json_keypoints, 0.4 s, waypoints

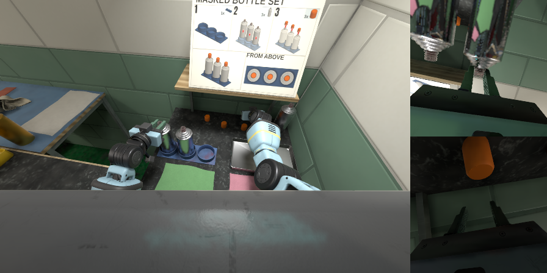R 723 -248 71, 84 2 -55, -2 100 -1, 50. L 503 192 205, 93 -24 -28, 25 97 0, 22. Base. Camera 85 0 637, 63 0 -78, 0 -100 0
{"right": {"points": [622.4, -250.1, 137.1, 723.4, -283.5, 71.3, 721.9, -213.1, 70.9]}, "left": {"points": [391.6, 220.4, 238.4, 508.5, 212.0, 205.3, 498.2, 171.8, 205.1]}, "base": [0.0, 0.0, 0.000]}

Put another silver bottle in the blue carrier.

{"right": {"points": [623.5, -249.9, 138.1, 723.6, -283.6, 71.1, 722.4, -213.3, 70.8]}, "left": {"points": [391.4, 222.3, 224.1, 505.4, 201.8, 191.3, 500.1, 182.5, 191.2]}, "base": [-0.6, 0.0, 0.000]}
